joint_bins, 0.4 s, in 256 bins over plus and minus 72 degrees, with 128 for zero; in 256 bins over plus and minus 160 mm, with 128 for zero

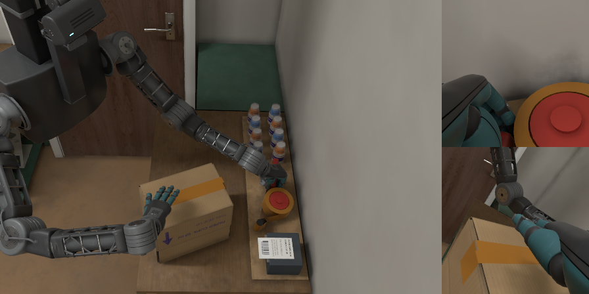R joints 57 27 -44 79 104 -96 -68, 525 -89 247, -10 20 -97, -38 89 23, 30, tips 55 104 75, 27 144 97, 4 154 101, -18 145 97. L joints 36 12 -11 65 -17 -82 71, 675 372 45, 8 -4 -100, -42 -91 0, 10, tips -8 -29 120, 20 -49 122, 5 -58 124, -11 -68 125. Torso joints 428. Base. Camera 1058 -551 1398, -37 54 -76, 79 61 5

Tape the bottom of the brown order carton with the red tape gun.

128 128 128 128 128 128 128 78 128 128 128 128 128 128 128 128 128 128 128 128 127 128 128 127 129 130 128 1 128 128 128 129 127 128 128 128 128 128 129 128 128 128 128 128
